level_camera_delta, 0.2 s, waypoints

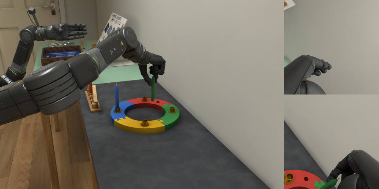R 37 328 931, 16 98 15, 73 -22 65, 2, tips 15 35 124, 16 58 126, 7 45 63, -10 43 56, -22 42 50. L -300 183 1205, 72 -9 -69, -69 1 -72, 96, tips 15 12 123, 21 -106 124, 4 -106 125, -13 -107 122, -28 -104 102. Camera 1255, 0 38 93, 100 0 0

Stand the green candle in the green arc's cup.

R550499480500506499498t501509498i501493497r500500500l500500500 L500500500500500500500
